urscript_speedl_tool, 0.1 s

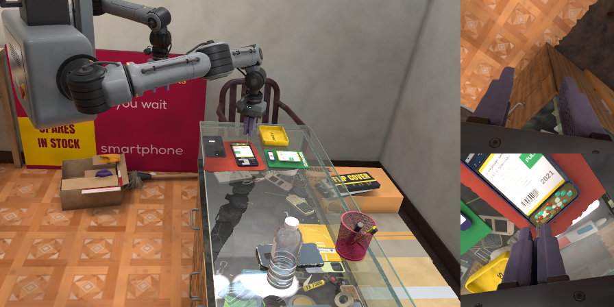R 135 699 1388, 0 100 0, -92 0 40, 9. L -235 661 1649, 0 100 0, 83 0 56, 50. Base. Camera 1723, 5 50 87, 100 -9 0

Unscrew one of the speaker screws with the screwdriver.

speedl(in_tool([0.001, 0.003, 0.005, 0.00, 0.01, 2.24]), a=5) # right
rq_move(255) # right
speedl(in_tool([0.000, 0.000, 0.000, 0.00, 0.00, 0.00]), a=5) # left
rq_move(119) # left
set_base([0.000, 0.000, 0.00])
